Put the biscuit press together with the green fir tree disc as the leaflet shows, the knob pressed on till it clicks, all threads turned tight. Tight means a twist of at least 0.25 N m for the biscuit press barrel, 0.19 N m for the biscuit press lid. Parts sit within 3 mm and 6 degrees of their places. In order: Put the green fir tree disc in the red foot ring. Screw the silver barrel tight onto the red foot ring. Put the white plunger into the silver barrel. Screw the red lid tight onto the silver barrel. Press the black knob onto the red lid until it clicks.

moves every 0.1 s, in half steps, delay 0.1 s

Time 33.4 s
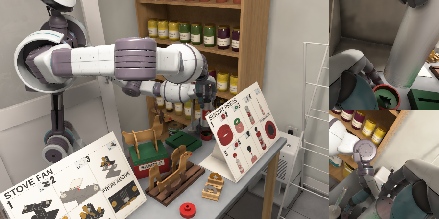C529 R537660557500600500560500580042t521527653i534589654m508590654e476565439 L538707558456567440419500559044t521486653i522398654m509445593e438674653

hold
hold
hold
L498500500
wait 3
Lt500496500i500504500
Lt500495500i500505500
Li500505500
Rt502529492m501486496 Lt500496500i500505500
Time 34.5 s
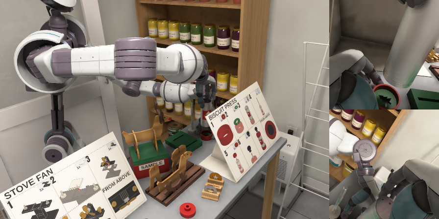C529 R537660557500600500560500580042t521527653i534589654m508590654e476565439 L538707558456567440419500559040t522484653i522401654m509445593e438674653

Lt500496500i500505500
Li500505500
Lt500495500i501505500
Lt501484498i502516498m500500497
Lt502473495i504526495m500501496
Lt502471494i504528494
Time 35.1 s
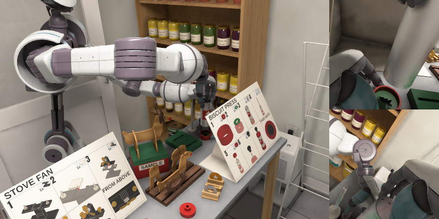C529 R537660557500600500560500580042t521527653i534589654m509590654e476565439 L538707558456567440419500559035t522480653i522406655m509445592e438674653

Lt502469493i504530493m500500496
Lm500500496
Lm500500496
Lm500500496
hold
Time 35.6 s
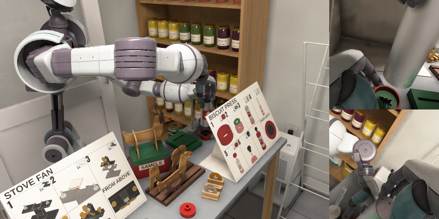C529 R537660557500600500560500580042t521527653i534589654m509590654e476565439 L538707558456567440419500559032t522479653i522406655m509446585e438674653

R500508500 Lm500500496
R500524500
R500538500 Lm500499497
R500544500
R500540500
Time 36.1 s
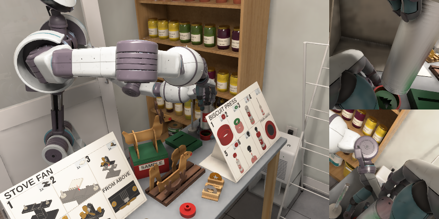C529 R537665557500600500560500580042t521527653i534589654m509590654e477567440 L538707558456567440419500559032t522479653i522406655m509446581e438674653

R500532500e506512506 Lm500499499
R498520500e504504504
hold
hold
hold
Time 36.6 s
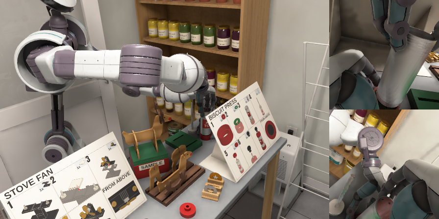C529 R537672557500600500560500580042t521527653i534589654m509590654e478570441 L538707558456567440419500559033t522479653i522406655m509444579e438674653

R500500500
hold
hold
R498502502502500496500
R496506504
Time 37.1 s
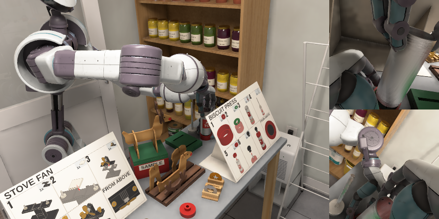C529 R537672557500600500560500580042t521527653i534589654m509590654e478571441 L538707558456567440419500559033t522479653i522406655m509444579e438674653

R496506502502500498500
R498500502
hold
hold
R500500500
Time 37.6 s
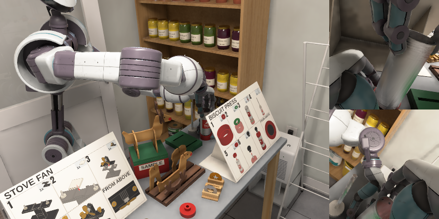C529 R537673557502600501560498580042t521527653i534589654m509590654e478572440 L538707558456567440419500559033t522479653i522406655m509444579e438674653

R500502498
R500502500
R500504500
hold
hold
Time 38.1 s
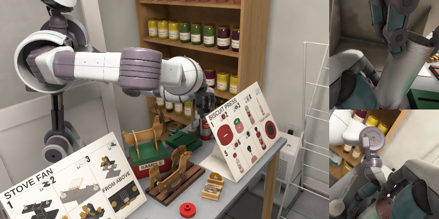C529 R537674557502600501560498580042t521527653i534589654m509590654e478573440 L538707558456567440419500559033t522479653i522406655m509444579e438674653

R500500498
hold
R502500498
R502498502
hold
